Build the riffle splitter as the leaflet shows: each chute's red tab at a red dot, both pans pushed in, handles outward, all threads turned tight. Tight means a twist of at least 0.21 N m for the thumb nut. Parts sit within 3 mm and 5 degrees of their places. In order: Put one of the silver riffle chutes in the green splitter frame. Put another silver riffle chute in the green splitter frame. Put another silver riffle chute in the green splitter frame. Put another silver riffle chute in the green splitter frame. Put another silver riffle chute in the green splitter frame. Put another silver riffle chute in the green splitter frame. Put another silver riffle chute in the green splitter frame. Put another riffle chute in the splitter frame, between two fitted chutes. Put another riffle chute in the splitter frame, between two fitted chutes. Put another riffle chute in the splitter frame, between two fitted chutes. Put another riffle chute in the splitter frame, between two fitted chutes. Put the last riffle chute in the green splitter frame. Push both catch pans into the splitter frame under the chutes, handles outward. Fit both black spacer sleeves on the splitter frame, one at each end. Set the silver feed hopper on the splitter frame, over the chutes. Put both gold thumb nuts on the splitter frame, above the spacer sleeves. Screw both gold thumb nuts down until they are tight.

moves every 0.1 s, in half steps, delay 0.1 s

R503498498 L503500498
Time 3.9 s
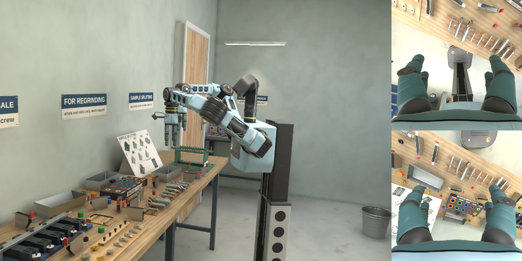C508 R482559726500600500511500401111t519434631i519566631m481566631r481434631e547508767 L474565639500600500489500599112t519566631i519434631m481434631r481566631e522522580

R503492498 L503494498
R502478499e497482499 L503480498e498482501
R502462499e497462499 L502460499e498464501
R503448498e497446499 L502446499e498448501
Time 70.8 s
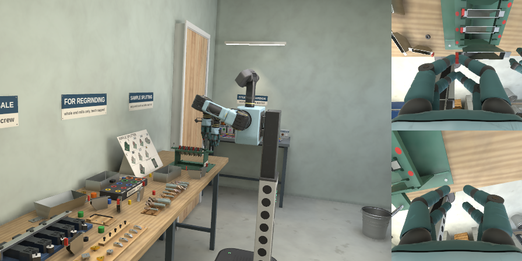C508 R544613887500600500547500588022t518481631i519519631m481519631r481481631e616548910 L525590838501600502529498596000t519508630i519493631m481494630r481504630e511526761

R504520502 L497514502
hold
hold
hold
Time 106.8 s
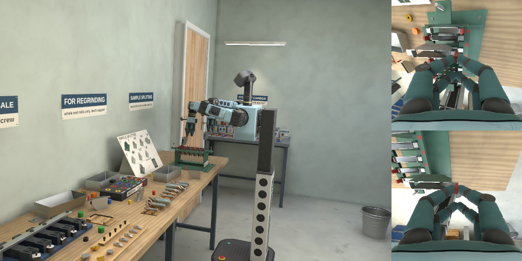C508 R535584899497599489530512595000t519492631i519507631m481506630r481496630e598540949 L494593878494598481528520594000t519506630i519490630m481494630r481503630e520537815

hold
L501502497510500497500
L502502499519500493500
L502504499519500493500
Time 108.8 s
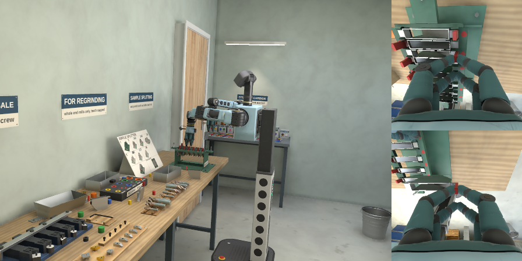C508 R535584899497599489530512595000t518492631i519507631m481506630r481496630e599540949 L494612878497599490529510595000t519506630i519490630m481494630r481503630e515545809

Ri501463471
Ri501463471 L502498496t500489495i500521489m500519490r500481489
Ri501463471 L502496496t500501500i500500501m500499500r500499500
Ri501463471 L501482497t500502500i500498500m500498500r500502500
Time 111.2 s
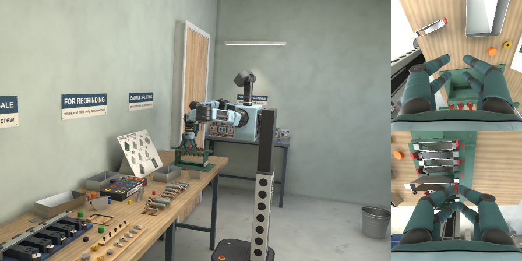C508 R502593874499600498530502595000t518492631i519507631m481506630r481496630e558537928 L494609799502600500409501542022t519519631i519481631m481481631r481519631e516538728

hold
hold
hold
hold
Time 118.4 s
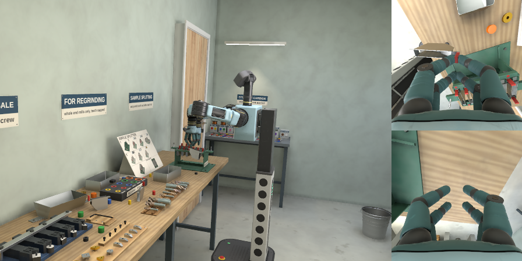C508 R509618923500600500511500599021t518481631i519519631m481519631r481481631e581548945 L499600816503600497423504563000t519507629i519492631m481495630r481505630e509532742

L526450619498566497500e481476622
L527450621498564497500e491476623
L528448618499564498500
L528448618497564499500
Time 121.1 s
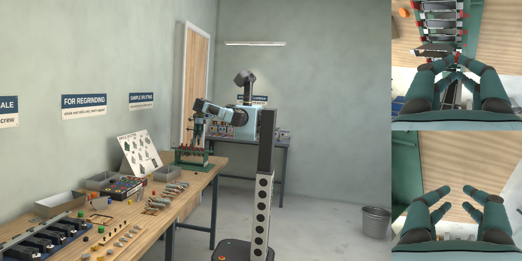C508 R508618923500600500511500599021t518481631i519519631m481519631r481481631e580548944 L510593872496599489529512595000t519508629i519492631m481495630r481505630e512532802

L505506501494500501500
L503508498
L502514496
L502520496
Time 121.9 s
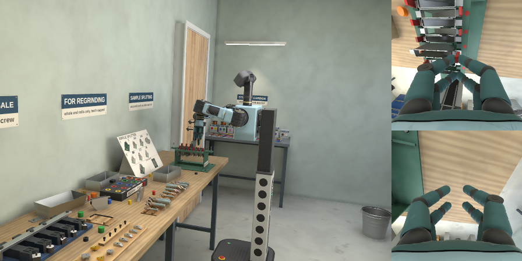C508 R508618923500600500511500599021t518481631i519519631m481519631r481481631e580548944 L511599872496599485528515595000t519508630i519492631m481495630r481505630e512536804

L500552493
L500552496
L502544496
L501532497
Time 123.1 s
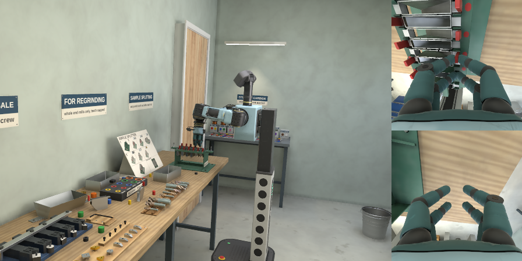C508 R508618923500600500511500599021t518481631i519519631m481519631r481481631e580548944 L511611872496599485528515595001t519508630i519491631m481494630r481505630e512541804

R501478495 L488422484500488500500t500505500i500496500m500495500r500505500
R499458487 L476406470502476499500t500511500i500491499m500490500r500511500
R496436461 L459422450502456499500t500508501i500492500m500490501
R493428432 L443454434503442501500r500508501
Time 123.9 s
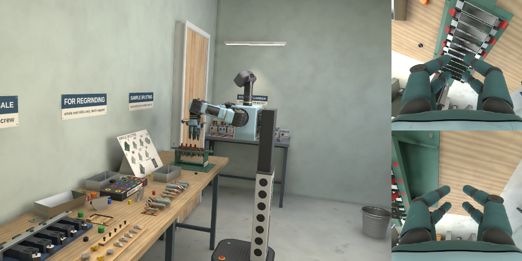C508 R506605908500600501511499599021t518481631i519519631m481519631r481481631e575543942 L498596859502599488486512598022t519519631i519481631m481482631r481518631e506533789

R484492370e428496449 L430524420504428502500
R483492368e425494440 L431524422504428502500
R483492368 L430526420502428503500
R483492368 L430526420502428503500
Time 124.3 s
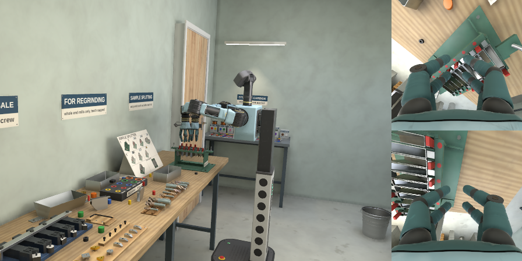C508 R502603884501600501511499599021t518481631i519519631m481519631r481481631e559541930 L484600844506600493441510580022t519519631i519481631m481481631r481519631e503534774

R483492368 L430526420502428503500
R483494373 L431524422502428503500
R487494391 L431524422500428504500
R492496419 L431524422500428504500
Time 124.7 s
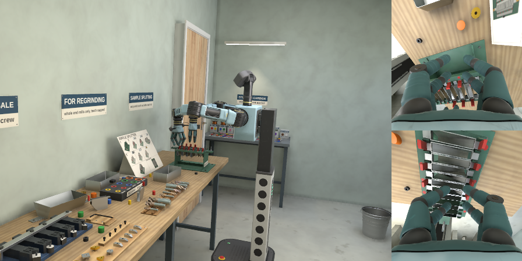C508 R499602864501600501511499599021t518481631i519519631m481519631r481481631e551541920 L473605832507600496415508553022t519519631i519481631m481481631r481519631e503536766

R498496453 L432524424501428506500
L432524424500426504500
L430524425499426505500
L430524425499428505500
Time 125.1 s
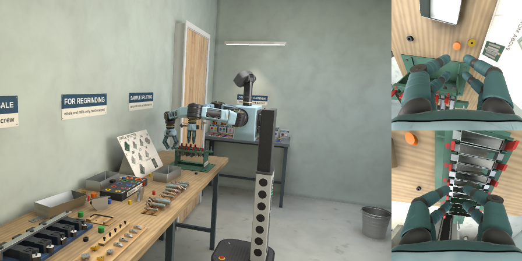C508 R498602853501600501511499599021t518481631i519519631m481519631r481481631e546541912 L459610817506600500400506507022t519519631i519481631m481481631r481519631e503539757

L430526425499428505500
R503500501 L432526424499428505500
L432524424497428506500
L436524426496430505500
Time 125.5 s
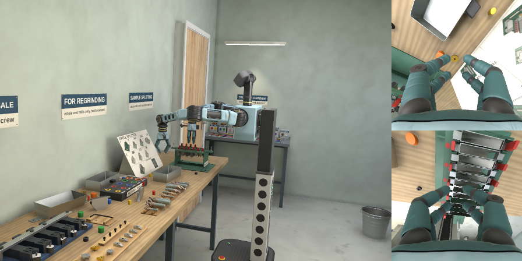C508 R498602853500600500511500599021t518481631i519519631m481519631r481481631e546541912 L447614804503600501407503464022t519519631i519481631m481481631r481519631e503543755

L445518437496440505500
L459514454498454504500
L476506475498474504500
L491502489499488503500
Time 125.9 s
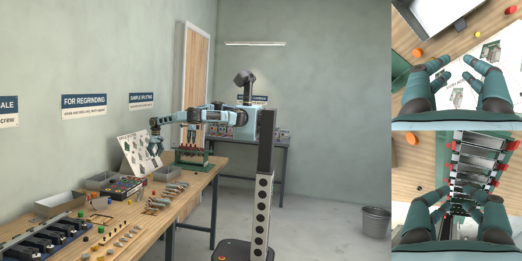C508 R498602853500600500511500599021t518481631i519519631m481519631r481481631e546541912 L438617794501600500423501437022t519519631i519481631m481481631r481519631e503545757

hold
hold
hold
hold
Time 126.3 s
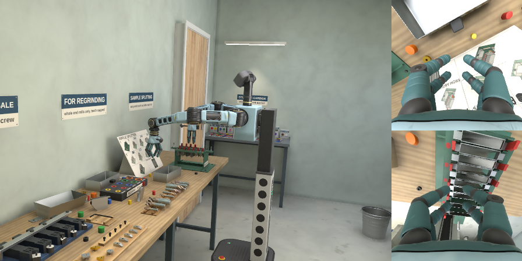C508 R498602853500600500511500599021t518481631i519519631m481519631r481481631e546541912 L436618793500600500426500433022t519519631i519481631m481481631r481519631e503546757

hold
R503500505 L505498504
L506498506
hold
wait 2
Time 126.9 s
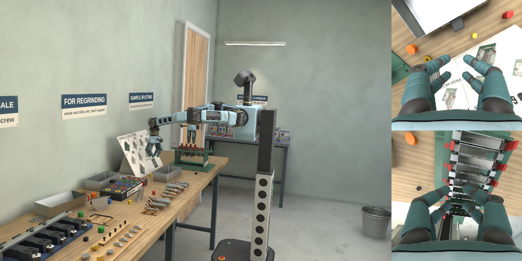C508 R498602854500600500511500599021t518481631i519519631m481519631r481481631e546541913 L436618793500600500426500433022t519519631i519481631m481481631r481519631e502546757

hold
B500502500
B500506500
B500511500
B500516500
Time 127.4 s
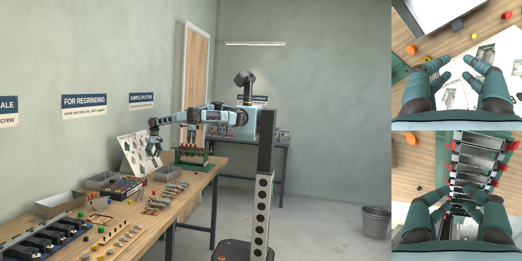C508 R498602852500600500511500599021t518481631i519519631m481519631r481481631e545541911 L436618792500600500426500433022t519519631i519481631m481481631r481519631e502546755

B501521500
B501526500
B501531500
B500536500
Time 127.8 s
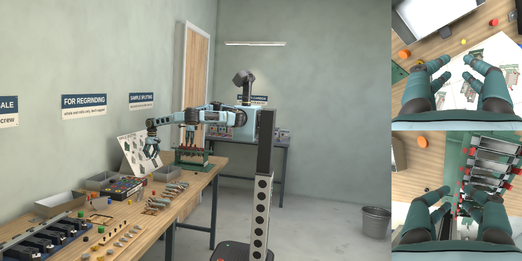C508 R494602843500600500511500599021t518481631i519519631m481519631r481481631e543541904 L433618783500600500426500433022t519519631i519481631m481481631r481519631e499546748

B501540500
B501544500
B501548500
B501552500
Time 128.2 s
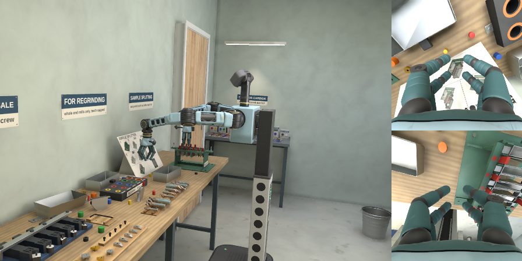C508 R489602826500600500511500599021t518481631i519519631m481519631r481481631e537541888 L427618766500600500426500433022t519519631i519481631m481481631r481519631e494546732

B501555500
B501557501
L503498498 B501560501
B501562500
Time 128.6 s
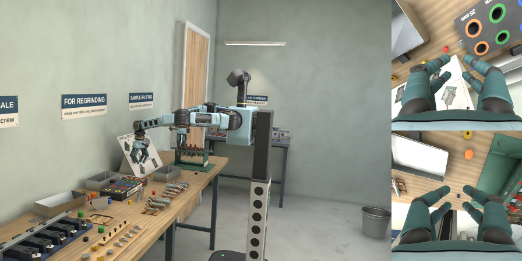C508 R481602803500600500511500599021t518481631i519519631m481519631r481481631e530541866 L419618743500600500426500433022t519519631i519481631m481481631r481519631e486546710

B501564500
B502565500
B502566500
B502567500
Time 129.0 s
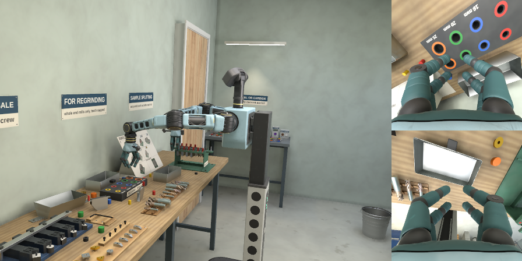C508 R472602777500600500511500599021t518481631i519519631m481519631r481481631e521541840 L410618717500600500426500433022t519519631i519481631m481481631r481519631e477546684

B501567500
B501567500
B501566500
B501565500
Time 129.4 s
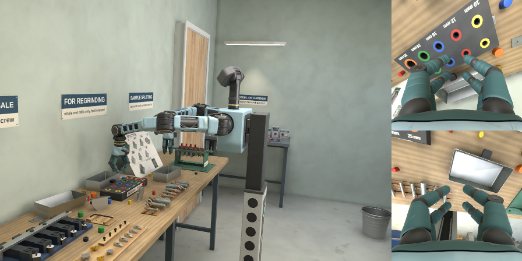C508 R462602750500600500511500599021t518481631i519519631m481519631r481481631e511541812 L400618689500600500426500433022t519519631i519481631m481481631r481519631e468546657

B501563500
B502561500
B502559501
B501556501
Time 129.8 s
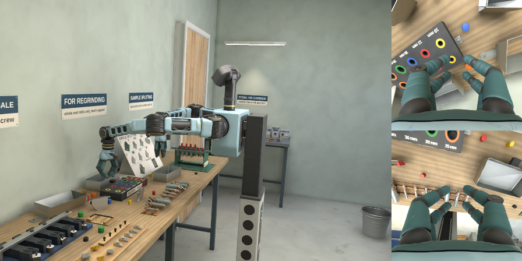C508 R453602724500600500511500599021t518481631i519519631m481519631r481481631e502541787 L391618664500600500426500433022t519519631i519481631m481481631r481519631e459546631

B501553500
B501550500
B501547500
B501543500
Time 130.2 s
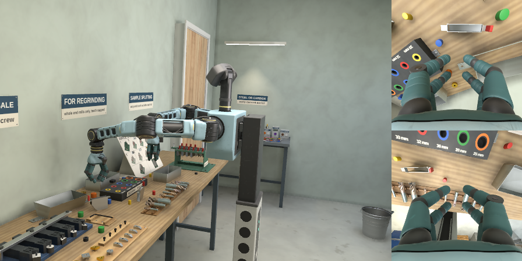C508 R445602700500600500510500599021t518481631i519519631m481519631r481481631e493541760 L383618640500600500426500432022t519519631i519481631m481481631r481519631e450546604

B501538500
B500534500
B500529500
B501524500
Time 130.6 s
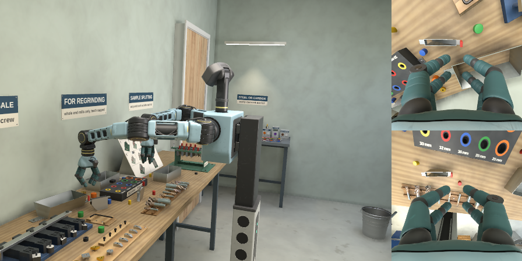C508 R440602687501600500510500599021t518481631i519519631m481519631r481481631e489541749 L379618627500600500426500432022t519519631i519481631m481481631r481519631e446546593

B501519500
B500514500
B500509500
hold
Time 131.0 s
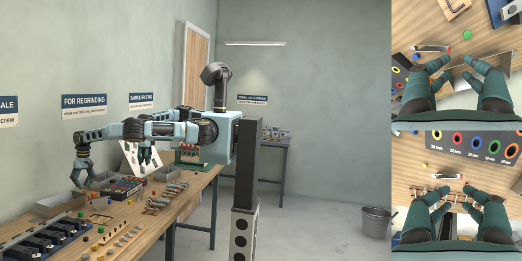C508 R438602680501600500510499599021t518481631i519519631m481519631r481481631e486541740 L376618620500600500426500432022t519519631i519481631m481481631r481519631e443546585

hold
hold
R506514506 L510504508
R509532507 L515512514
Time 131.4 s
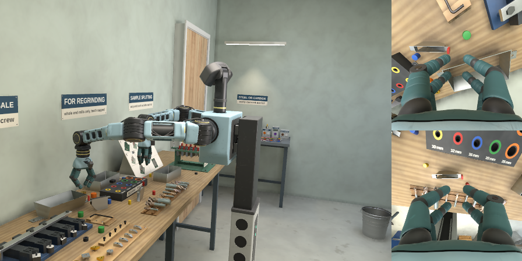C508 R438602680500600500510500599021t518481631i519519631m481519631r481481631e486541740 L376618620500600500426500432022t519519631i519481631m481481631r481519631e443546584

R514560515 L521528525
R518580522 L524538530
R522594526 L519540524
R520596526 L513532513
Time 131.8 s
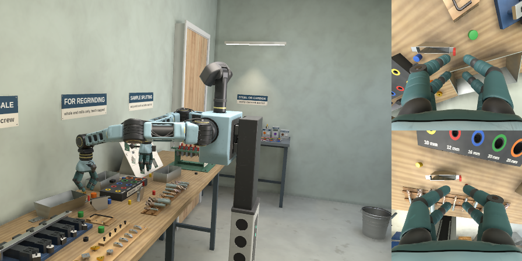C508 R440615683501600500510500599021t518481631i519519631m481519631r481481631e487547742 L380624624500600500426500432022t519519631i519481631m481481631r481519631e443548585

R516580516 L506520506
R509556507
R504530500
R503512501
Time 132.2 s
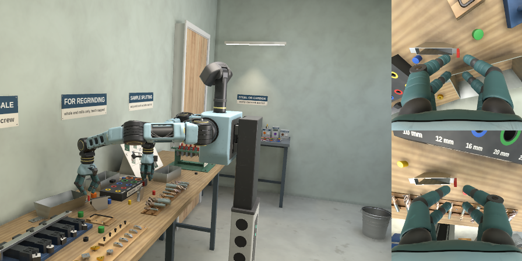C508 R442626685501600500510500599021t518481631i519519631m481519631r481481631e488552743 L380627625500600500426500432022t519519631i519481631m481481631r481519631e442549585

L504498500
hold
hold
hold
hold
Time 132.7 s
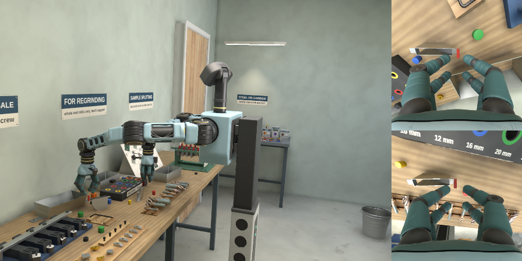C508 R442627685500600500510500599021t518481631i519519631m481519631r481481631e488552743 L380627625500600500426500432022t519519631i519481631m481481631r481519631e442549585

hold
R502498499 L503498498
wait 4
R502518499t501504500i500495500m500494500r500505500 L502516499t500495500i500505500m500505500r500496500
R502534496 L502532499
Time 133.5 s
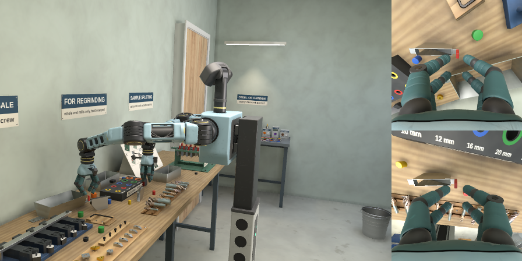C508 R442627685500600500510500599021t518481631i519519631m481519631r481481631e488552743 L380627624500600500426500432022t519519631i519481631m481481631r481519631e442549585

R502534496t500504500i500495500m500494500r500505500 L502532499t500495500i500505500r500495500
R502518499499500503500t500504500i500495500m500494500r500505500 L500518500t500495500i500505500m500505500r500495500
Rt500504500i500495500m500494500r500505500 Lt500495500i500505500m500505500r500495500
Rt500504500i500495500m500494500r500505500 Lt500495500i500505500m500505500r500495500
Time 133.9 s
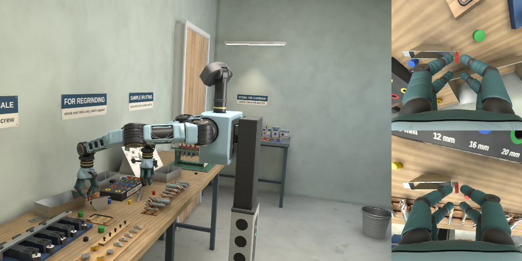C508 R441632684500600500510500599009t519487631i519513631m481511631r481487631e488555742 L379632624500600500426500432009t519512631i519487631m481487631r481513631e442552587

Rt500504500i500495500m500494500r500505500 Lt500495500i500505500m500505500r500495500
Rt500504500i500495500r500505500 Lt500499500i500501500m500505500r500495500
Rt500499500i500499500r500505500 Lt500501500m500505500r500495500
Rt500509496i500485493m500486492r500513493 Lt500498499i500503499m500501500r500499500
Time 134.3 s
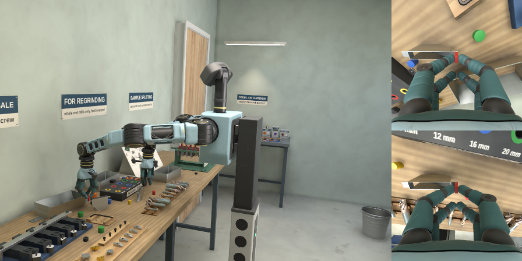C508 R442632684499600500510500599003t519490631i519509632m481506632r481492631e488555742 L379631624500600500426500432004t519509632i519489632m481492631r481508631e442552587

R501496502t500518490i500472482m500473482r500526483 L504494500t500488495i500517492m500514493r500487493
R503488501t500525484i500465473m500464471r500534473 L504488500t500479489i500530483m500526483r500474483
R503468501t500524485i500466474m500466473 L504468500t500475484i500537473m500534474r500466474
R504446502t500523486i500466475m500466473r500533475 L505448501500502500500
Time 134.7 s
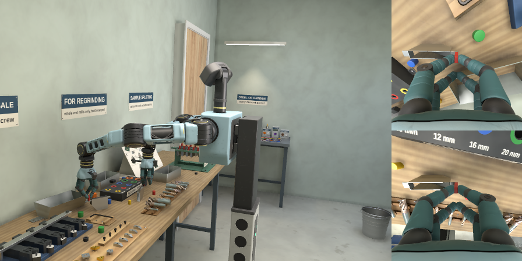C508 R442631684500600500510500599000t519492630i519507630m481504631r481495630e488554743 L379631624500600500426500432000t519507630i519491631m481495630r481505630e442551586

R509414511 L511416507500508500500t500477486m500532475r500468476
R517394525499502498500 L522396517500518500500
R534398554497504499500 L540404537502538499500
R551416583496506500500 L559426553501556497500
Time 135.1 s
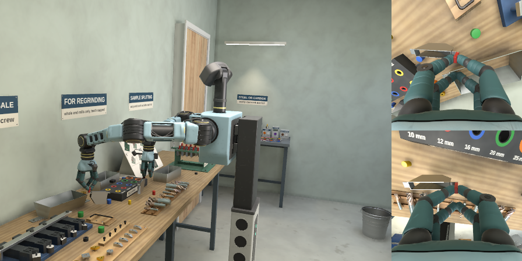C508 R442619686499600500511500599000t519492630i519507631m481504631r481495630e489549746 L380619625500600500424500436000t519506630i519491631m481496630r481505630e443545583

R564434604494508501500 L574450566501568497500
R571444613493510500500e603474592 L578462570500572496500
R572448615495510499500 L578468570500574496500
R571448613495510499500 L578470570501574495500
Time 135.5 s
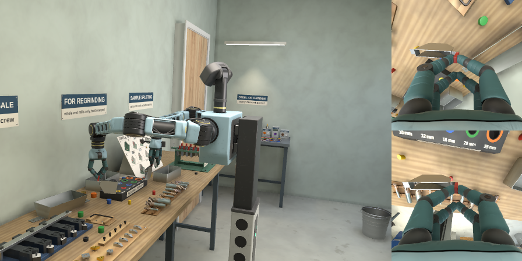C508 R451606701498600497515504599000t519492630i519507631m481504631r481495630e503543761 L391609635501600500406501467000t519506630i519491631m481496630r481505630e444540581

R571448613495508499500 L577470568501574495500
R571448613495508499500 L577470568501574495500
R571450613495510499500 L576470569500574496500e497480539
R571450613495510499500 L577470568500574496500
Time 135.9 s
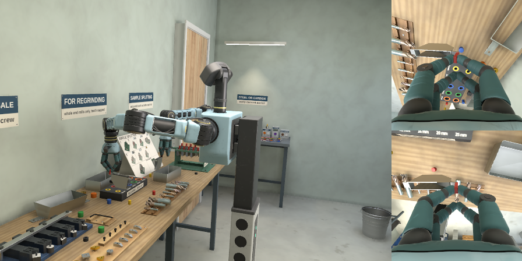C508 R465596723497600493521508598000t519492630i519507630m481504631r481495630e530542774 L406603649504600499401504516000t519506630i519491631m481496630r481505630e443536585

R571450613496510500500 L576470569498574497500
R569450610496508500500 L577472568498574497500
R559458593497508499500 L576470567498572497500
R547468572497506499500 L576470567498572497500t500479488i500537472
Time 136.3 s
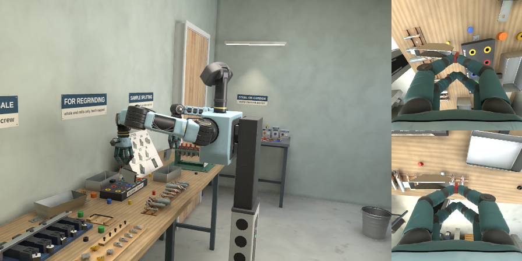C508 R475589740496599490526511596000t519492630i519507630m481504631r481495630e546543776 L417599659504600496415506552000t519506630i519491631m481496630r481505630e443534591

R529480541 L575470565498574497500
L575472568498574497500
R505494504 L576472567498574497500
L576472567498572497500
